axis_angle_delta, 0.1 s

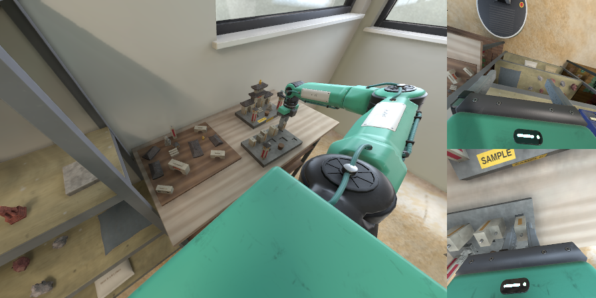R 407 -774 924, 0 0 -100, -14 -99 0, 21. L 316 278 1222, 0 0 -100, 0 100 0, 110. Base. Head -41 48. Camera 113 -53 1480, 50 -44 -75, -66 -75 0

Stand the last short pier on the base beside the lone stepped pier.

right position: 0.0 0.1 -0.3; rotation: 0.23 -0.61 0.76 0.1; gripper: 0.0
left position: 0.0 0.0 0.0
